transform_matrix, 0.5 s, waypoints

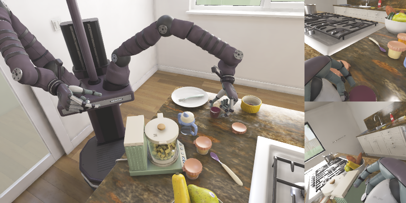R 531 40 225, 14 90 -41, 99 -11 9, 47, tips 15 -2 140, 15 85 141, 7 35 80, -9 32 70, -22 32 63. L 551 559 26, 11 -58 -81, -98 -19 0, 38, tips 15 -5 131, 15 -80 132, 6 -35 80, -8 -32 70, -22 -31 62. Camera 1159 102 627, -79 19 -59, 28 96 -7
right matrix: -0.035 0.989 0.141 0.531 0.422 -0.114 0.899 0.040 0.906 0.091 -0.414 0.225; gripper: 0.047; thumb: 0.015 -0.002 0.140; index: 0.015 0.085 0.141; middle: 0.007 0.035 0.080; ring: -0.009 0.032 0.070; little: -0.022 0.032 0.063
left matrix: 0.154 -0.982 0.112 0.551 -0.790 -0.190 -0.582 0.559 0.593 0.001 -0.805 0.026; gripper: 0.038; thumb: 0.015 -0.005 0.131; index: 0.015 -0.080 0.132; middle: 0.006 -0.035 0.080; ring: -0.008 -0.032 0.070; little: -0.022 -0.031 0.062

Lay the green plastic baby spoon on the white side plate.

right index: 0.015 0.086 0.141; ring: -0.009 0.032 0.071; little: -0.022 0.032 0.062
left gripper: 0.029; thumb: 0.015 -0.010 0.123; index: 0.015 -0.071 0.123; middle: 0.006 -0.035 0.081; little: -0.022 -0.032 0.062
